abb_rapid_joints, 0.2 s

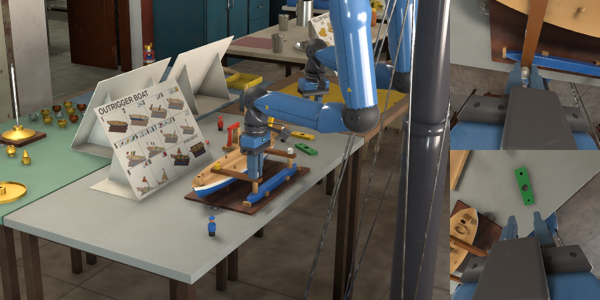R joints 8 -17 121 -3 -100 32, 340 -261 150, 7 -5 -100, -64 -77 0, 32. L joints -6 -19 112 0 -94 5, 317 191 94, 0 0 -100, -2 -100 0, 17. Torso joints 824. Base. Camera -597 1958 901, 47 -81 -35, -87 -50 0
T_ROB_R: MoveAbsJ [7.7,-16.8,120.9,-2.6,-99.8,31.6], vmax, fine, tool0;
T_ROB_R: g_MoveTo 31.9;
T_ROB_L: MoveAbsJ [-6.0,-18.6,112.5,-0.2,-93.8,5.0], vmax, fine, tool0;
T_ROB_L: g_MoveTo 17.1;
Set_torso [824.4];
Set_base [0.0,0.0,0.0];

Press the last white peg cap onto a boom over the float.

T_ROB_R: MoveAbsJ [7.7,-16.7,120.9,-2.6,-99.9,31.6], vmax, fine, tool0;
T_ROB_L: MoveAbsJ [-6.0,-18.6,112.0,-0.1,-93.6,5.0], vmax, fine, tool0;
T_ROB_L: g_MoveTo 7.9;
